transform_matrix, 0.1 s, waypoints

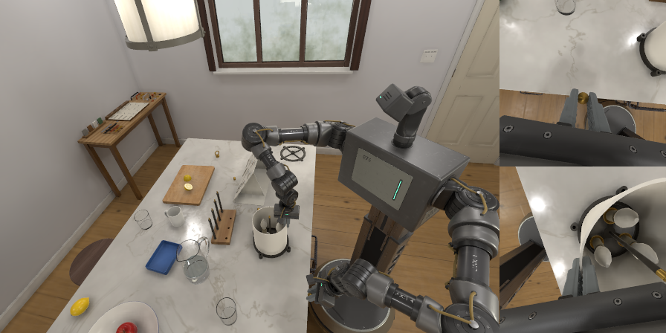R 390 -219 163, 0 0 -100, 73 -68 0, 3. L 527 92 185, 30 -38 -88, -78 -62 0, 16. Base. Camera 859 358 1153, -36 -68 -64, -84 53 -9
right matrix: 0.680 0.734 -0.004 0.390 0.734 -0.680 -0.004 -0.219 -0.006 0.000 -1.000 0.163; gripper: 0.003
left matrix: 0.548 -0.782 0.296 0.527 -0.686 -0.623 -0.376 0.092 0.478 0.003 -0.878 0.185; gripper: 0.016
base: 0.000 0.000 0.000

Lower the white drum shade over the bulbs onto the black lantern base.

right matrix: 0.680 0.733 -0.001 0.390 0.733 -0.680 -0.005 -0.220 -0.005 0.003 -1.000 0.160; gripper: 0.000
left matrix: 0.547 -0.782 0.299 0.526 -0.686 -0.623 -0.376 0.092 0.480 0.000 -0.877 0.186; gripper: 0.000
base: 0.000 0.000 0.001
